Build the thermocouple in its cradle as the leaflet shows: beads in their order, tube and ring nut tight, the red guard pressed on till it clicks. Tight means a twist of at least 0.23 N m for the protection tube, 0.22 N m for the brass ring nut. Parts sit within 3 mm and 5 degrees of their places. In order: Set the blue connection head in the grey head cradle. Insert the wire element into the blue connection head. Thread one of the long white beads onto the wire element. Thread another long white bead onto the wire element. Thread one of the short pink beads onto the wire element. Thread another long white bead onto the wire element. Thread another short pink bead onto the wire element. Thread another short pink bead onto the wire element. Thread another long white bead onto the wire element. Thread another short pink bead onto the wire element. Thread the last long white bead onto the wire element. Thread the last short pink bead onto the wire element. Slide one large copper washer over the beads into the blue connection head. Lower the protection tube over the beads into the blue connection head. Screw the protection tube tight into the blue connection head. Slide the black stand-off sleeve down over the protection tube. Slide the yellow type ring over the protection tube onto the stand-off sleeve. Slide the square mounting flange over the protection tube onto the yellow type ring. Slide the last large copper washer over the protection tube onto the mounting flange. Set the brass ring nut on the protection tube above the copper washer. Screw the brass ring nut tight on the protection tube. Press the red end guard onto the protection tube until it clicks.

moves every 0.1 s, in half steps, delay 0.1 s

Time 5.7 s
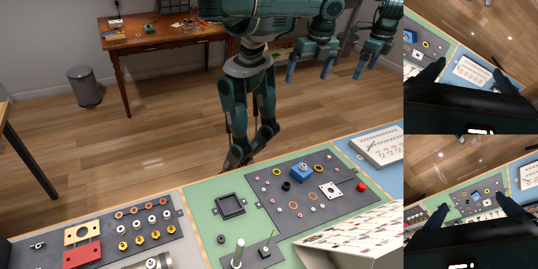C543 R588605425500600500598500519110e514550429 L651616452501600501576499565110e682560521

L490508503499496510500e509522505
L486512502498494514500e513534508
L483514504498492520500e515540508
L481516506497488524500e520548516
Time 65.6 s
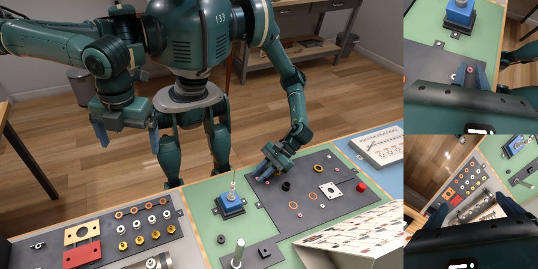C543 R465605350500600500598500482110e396550380 L553684387436571470458500591021e601637477

L500502500
L500502500500500500486
hold
hold
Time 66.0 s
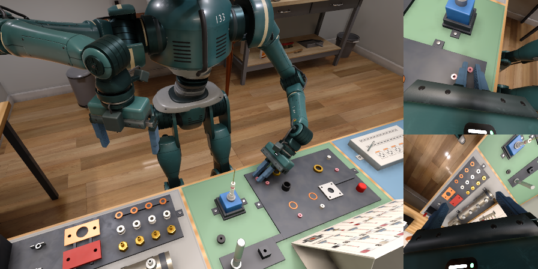C543 R465605350500600500598500482110e396550380 L553684387436571470458500591013e600637477

hold
hold
L500500500500500500496
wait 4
L500482500
L498460498
L495434489
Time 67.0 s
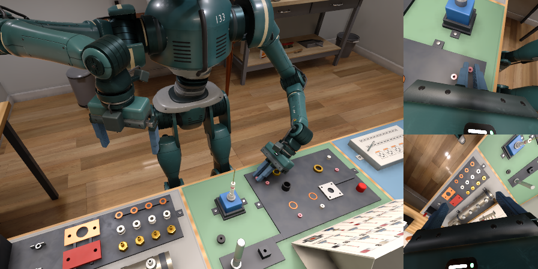C543 R465606350500600500598500482110e396550380 L553683387436571470458500591012e601637477

L488416481500502500500
L481410470500504500500e507494455
L476412459500506502500e499498439
L475412455500506502500
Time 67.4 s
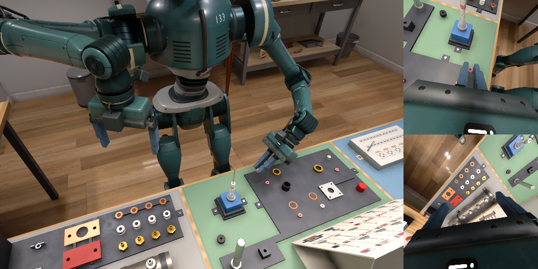C543 R465606350500600500598500482110e396550380 L550666383436571471459500591012e604634471

L475412455500506500500
L475412455500504500500
L473414455500504502500
L461424453500506502500
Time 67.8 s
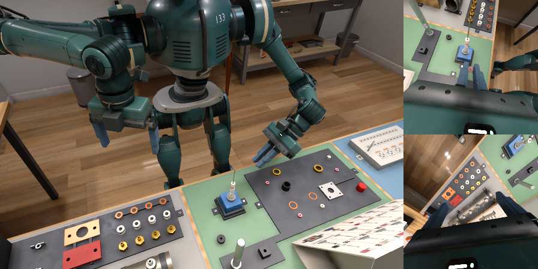C543 R465605350500600500598500482110e396550380 L545647373435571474463500593012e603632455

L449438454
L448464464
L455486475
L469496487e478504477
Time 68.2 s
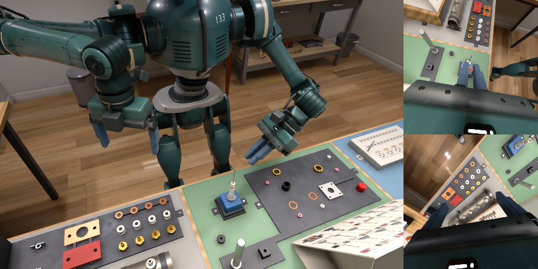C543 R464606350500600500598500482110e396550380 L535634364434571476465500594012e599628439

L485500492e485506488
L492502497500500500500
hold
hold
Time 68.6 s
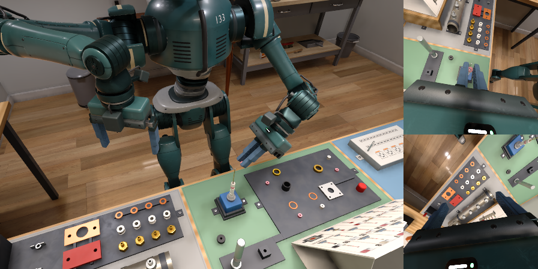C543 R465606350500600500598500482110e396550380 L531634362433571476465500594012e596629436

L500500500
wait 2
L486502496
L475506493
L477510493
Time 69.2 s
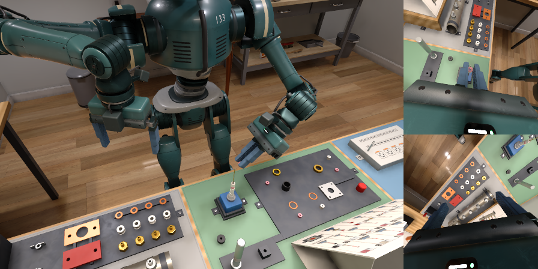C543 R465605350500600500598500482110e396550380 L529634361433571476465500594012e595629436

L486510496
L496512500
L500520500
L500540500
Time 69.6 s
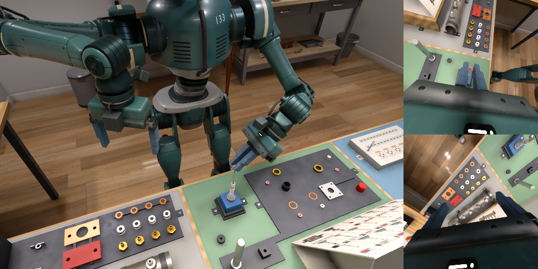C543 R465605350500600500598500482110e396550380 L526637360434571475465500594012e593630435

L500560500
L500564500
L500558500
L500540500
